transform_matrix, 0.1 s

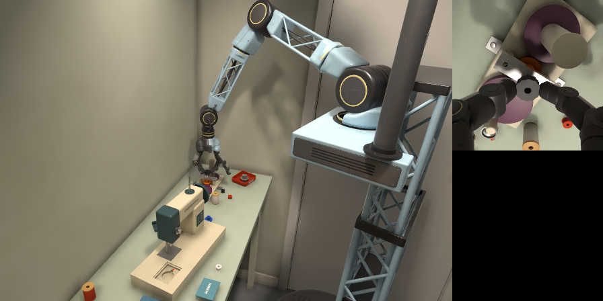R 699 0 94, 1 0 -100, -63 -78 -1, 23, tips 0 -24 175, 30 102 174, 0 22 177, -30 99 175. Camera -188 999 817, 56 -72 -42, -78 -63 3
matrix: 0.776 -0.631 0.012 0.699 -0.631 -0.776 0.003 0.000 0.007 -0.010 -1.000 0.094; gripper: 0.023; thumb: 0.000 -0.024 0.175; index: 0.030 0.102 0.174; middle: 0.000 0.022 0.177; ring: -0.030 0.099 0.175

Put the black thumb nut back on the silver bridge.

matrix: 0.775 -0.631 0.012 0.699 -0.631 -0.775 0.004 0.000 0.007 -0.010 -1.000 0.087; gripper: 0.009; thumb: 0.000 -0.012 0.171; index: 0.030 0.108 0.170; middle: 0.000 0.003 0.170
